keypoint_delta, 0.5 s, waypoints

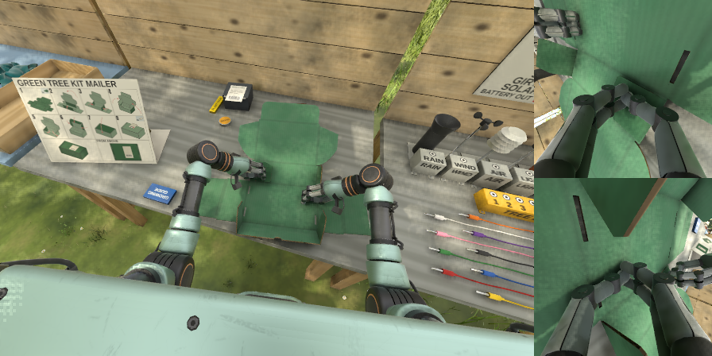R 135 648 347, -70 70 11, -70 -71 8, 0, tips 0 1 142, 12 4 147, -12 4 147. L -20 625 434, 70 69 19, -71 69 9, 0, tips 0 5 144, 12 -1 145, -12 -1 146. Base. Head 7 56. Camera 661, 0 83 56, 100 0 0

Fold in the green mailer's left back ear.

R500511500496498499497497499t500498501i500494498m500495498 L456465497493505501500500500t500494498i500503499m500504498 B500500500 E499500
